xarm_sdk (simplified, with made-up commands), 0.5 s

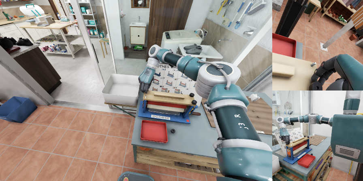R 570 4 199, 1 1 -100, -90 44 -1, 29, tips 14 23 124, 24 67 126, 6 67 125, -10 43 57, -22 42 52. Base. Camera 135 10 633, 69 10 -72, 14 -99 0
arm.set_servo_cartesian([570.3, 3.6, 199.4, -179.7, 0.7, -116.0])
arm.set_gripper_position(258)
arm.move_thumb(14.3, 23.0, 124.2)
arm.move_index(24.0, 67.5, 126.2)
arm.move_middle(6.0, 66.8, 125.3)
arm.move_ring(-9.8, 42.6, 57.2)
arm.move_little(-22.1, 41.5, 51.7)
base.move(0.0, 0.0, 0.0)

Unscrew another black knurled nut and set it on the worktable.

arm.set_servo_cartesian([570.1, 3.6, 202.2, -180.2, 0.1, -177.9])
arm.set_gripper_position(256)
arm.move_thumb(15.0, 24.5, 124.2)
arm.move_index(23.4, 68.4, 125.6)
arm.move_middle(6.0, 69.3, 125.6)
arm.move_ring(-9.8, 40.6, 64.1)
arm.move_little(-21.6, 39.5, 56.6)
base.move(-0.2, -0.1, 0.0)
